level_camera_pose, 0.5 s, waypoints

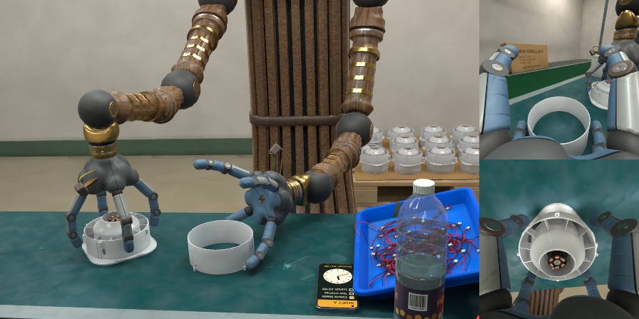R -317 592 1227, 0 100 0, -47 0 88, 156, tips 0 -88 179, 88 0 179, 0 88 179, -89 0 179. L -70 524 1157, -77 -13 -62, -38 -70 61, 195, tips 0 110 179, 110 0 179, 0 -130 167, -131 0 167. Camera 636, -2 34 94, 100 6 0
R421648557500600500453500588156t500500500i500500500m500500500r500500500 L482631539423487438462430561195t500500500i500500500m500500500r500500500

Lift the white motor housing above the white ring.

R421648557500600500453500588134t500507500i489500500m500489500r511500500
